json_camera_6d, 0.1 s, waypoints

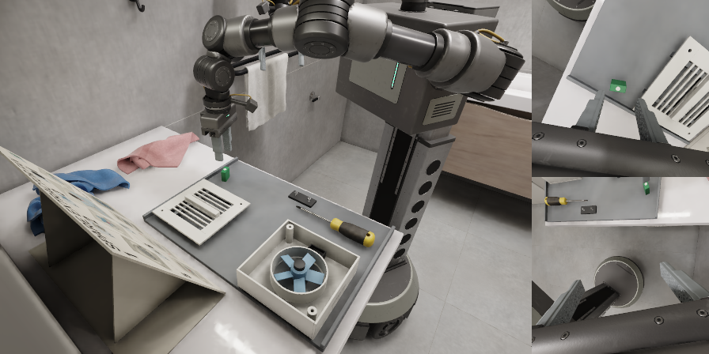R 47 -335 893, 4 98 18, -91 -4 40, 110. L -114 -69 813, 2 81 58, -32 56 -77, 44. Base. Camera 527, 0 -81 -59
{"right": {"position": [0.047, -0.335, 0.893], "rotation": [-0.403, 0.177, -0.898, -0.915, -0.039, 0.402], "gripper": 0.110}, "left": {"position": [-0.114, -0.069, 0.813], "rotation": [0.947, 0.168, -0.274, -0.320, 0.557, -0.766], "gripper": 0.044}, "base": [0.000, 0.000, 0.000]}

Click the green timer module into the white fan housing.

{"right": {"position": [0.047, -0.335, 0.892], "rotation": [-0.402, 0.178, -0.898, -0.915, -0.039, 0.402], "gripper": 0.110}, "left": {"position": [-0.116, -0.064, 0.821], "rotation": [0.968, 0.145, -0.207, -0.253, 0.566, -0.785], "gripper": 0.044}, "base": [0.000, 0.000, 0.000]}
